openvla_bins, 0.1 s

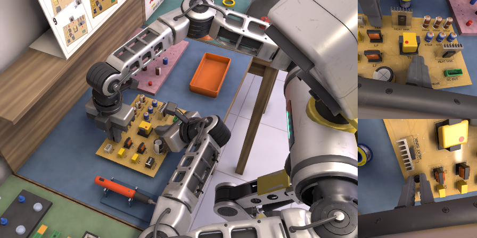R -171 46 926, -3 65 76, 91 33 -24, 10. L -51 31 948, -63 1 78, 63 -59 51, 0. Base. Camera 1535, 3 -64 -76

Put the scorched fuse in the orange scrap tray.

128 126 126 128 128 128 0 128 128 128 128 128 128 0 128 128 128
